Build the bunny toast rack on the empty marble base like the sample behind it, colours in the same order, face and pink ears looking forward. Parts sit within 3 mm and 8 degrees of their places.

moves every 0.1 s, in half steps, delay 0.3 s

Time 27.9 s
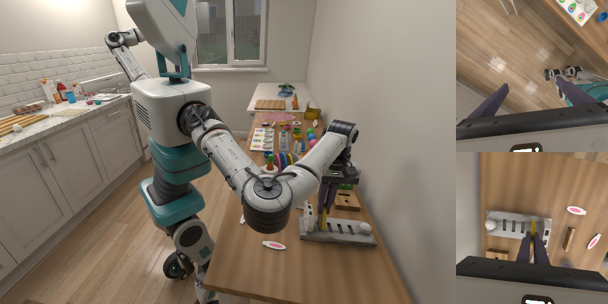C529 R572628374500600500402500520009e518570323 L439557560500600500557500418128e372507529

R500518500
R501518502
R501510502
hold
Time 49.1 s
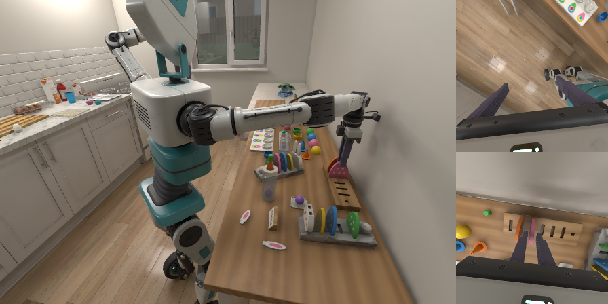C529 R617628439500600500479500402023e561551390 L439557560500600500557500418128e372507529

R500496500
R500480500
R499458498e497474499
R494438485500510500500
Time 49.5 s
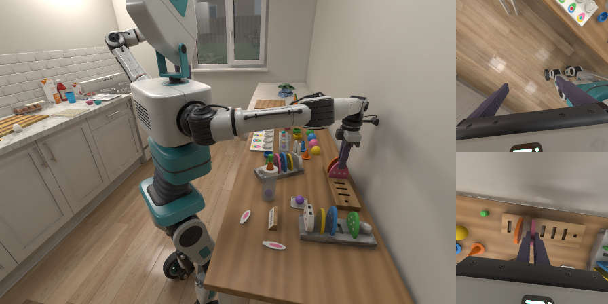C529 R617630439500600500479500402009e561551390 L439557560500600500557500418128e372507529

R485428469500520500500
R476436443501536502500
R467450423499550503500
R462468412499556503500
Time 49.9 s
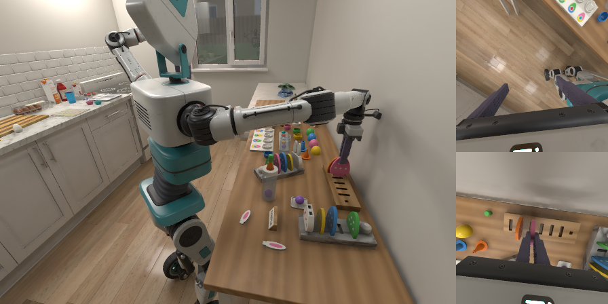C529 R616620437500600500474500404009e560544385 L439557560500600500557500418128e372507529

R461478408500558500500
R460484406500560500500
R461484408499560503500
R461484408499560503500
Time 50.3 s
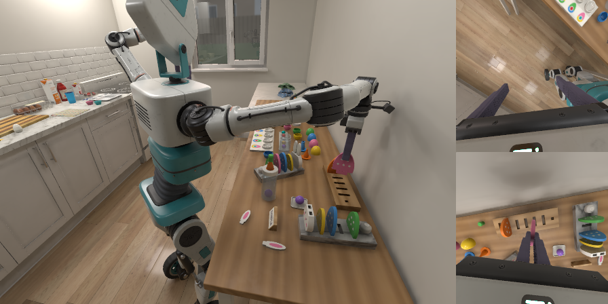C529 R609610420500600500439500420009e554541364 L439557560500600500557500418128e372507529

R461486408499560503500e453524424
R461488408499560503500e451528432
R461492408498560501500
R462506410498558501500
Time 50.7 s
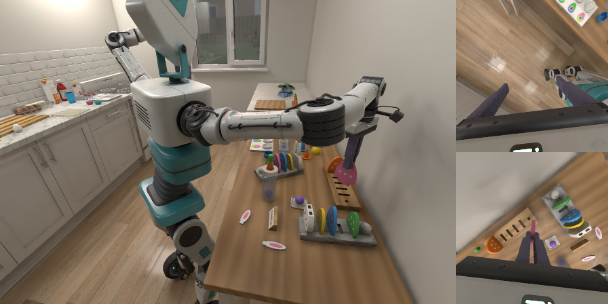C529 R600606399500600500410500456009e544546345 L439557560500600500557500418128e372507529

R463524413498554501500
R473552431498544501500
R483574455498530501500
R491572478499514503500
